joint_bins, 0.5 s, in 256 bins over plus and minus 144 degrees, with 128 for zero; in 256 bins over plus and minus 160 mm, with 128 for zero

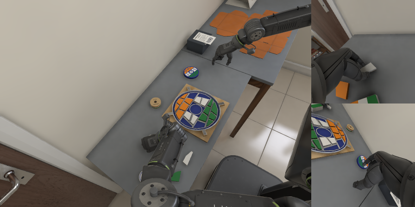R joints 108 83 -125 116 80 -37 7, 463 -329 115, 0 0 -100, 88 48 0, 37, tips 12 5 105, 13 73 105, 5 37 62, -8 34 55, -18 33 50. L joints 88 34 -124 104 36 -72 152, 549 172 19, 27 -21 -94, -62 -79 0, 9, tips 13 -23 105, 13 -53 105, 5 -36 60, -8 -34 53, -18 -33 48. Torso joints 672. Base. Camera 301 350 757, 39 -40 -83, -81 -58 -9

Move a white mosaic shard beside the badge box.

128 128 128 128 128 128 128 117 128 128 128 128 128 128 128 128 128 128 128 128 128 128 128 128 128 128 128 128 128 128 41 128 134 128 128 124 128 128 128 128 128 128 129 127 129 129 128 128 128 128
